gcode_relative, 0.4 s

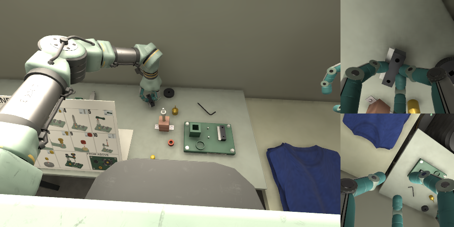R 360 -393 350, 0 0 -100, 0 100 0, 45, tips 0 -31 147, 26 15 146, -26 15 146. L 583 118 42, -2 7 -100, 98 -20 -3, 13, tips 0 12 143, 19 -13 147, -8 2 140. Base. Head 3 56. Camera 98 2 647, 55 3 -83, 5 -100 0

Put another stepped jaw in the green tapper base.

T1 G91 G1 X0.0 Y0.0 Z0.0 A0.0 B0.0 C0.0 S45.5
T2 G91 G1 X0.3 Y-0.1 Z-6.0 A0.5 B1.1 C0.0 S0.5
T2 M100 (index) 1.9 1.0 0.2
T2 M100 (middle) -0.5 -1.9 0.4
